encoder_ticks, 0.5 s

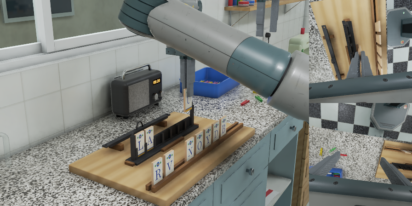R joints -10 130 30 108 -48 91 -148, 451 -401 338, 0 0 -100, 0 100 0, 128. L joints 115 17 -100 100 -66 84 -11, 545 5 189, -1 -1 -100, -100 0 1, 6. Torso joints 668. Base. Camera -55 1019 531, 56 -77 -30, -82 -58 -2
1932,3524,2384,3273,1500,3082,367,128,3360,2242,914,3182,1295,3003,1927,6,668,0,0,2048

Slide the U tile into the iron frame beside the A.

1933,3524,2383,3272,1499,3083,366,128,3337,2358,891,3166,1258,3031,1799,0,667,0,0,2048
